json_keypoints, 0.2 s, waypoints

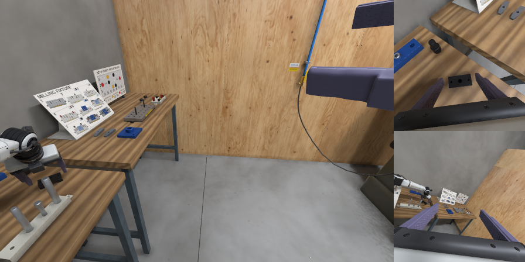R 371 -129 1395, 67 74 -7, 69 -59 42, 128. L 619 651 922, 34 37 -87, 73 -69 0, 98. Base. Head 5 28. Camera 161 8 1398, 88 8 -47, 9 -100 0
{"right": {"points": [290.3, -217.8, 1403.9, 319.7, -85.7, 1364.3, 422.1, -172.8, 1426.2]}, "left": {"points": [577.9, 607.1, 1026.0, 661.8, 610.4, 922.0, 576.0, 691.7, 922.4]}, "base": [0.0, 0.0, 0.000], "head": [0.092, 0.490]}

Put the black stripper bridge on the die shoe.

{"right": {"points": [290.1, -217.8, 1404.0, 319.4, -85.7, 1364.4, 421.8, -172.8, 1426.4]}, "left": {"points": [577.9, 606.1, 1011.0, 661.9, 609.4, 907.0, 576.1, 690.7, 907.4]}, "base": [-0.2, 0.0, 0.000]}
